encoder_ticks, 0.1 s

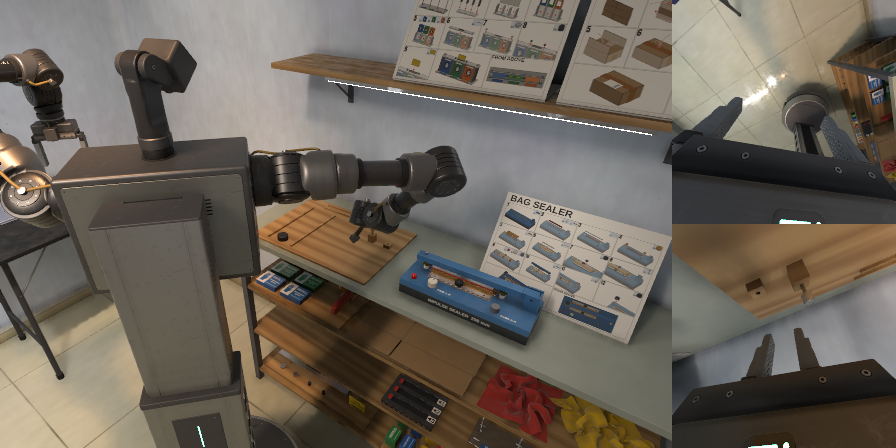R joints 53 91 -114 128 38 -65 -78, 374 -594 109, 62 -52 -59, 73 67 18, 29. L joints 136 37 -135 93 -75 34 136, 533 380 358, 0 0 -100, 0 -100 0, 110. Torso joints 805. Base. Camera -823 -201 864, 84 -16 -52, -19 -98 -1
2652,3084,754,3509,2477,1306,1166,29,3598,2470,512,3108,1194,2440,3597,110,805,0,0,2048

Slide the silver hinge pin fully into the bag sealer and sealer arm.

2627,3071,737,3484,2577,1401,1027,29,3598,2470,512,3109,1194,2439,3598,110,805,0,0,2048
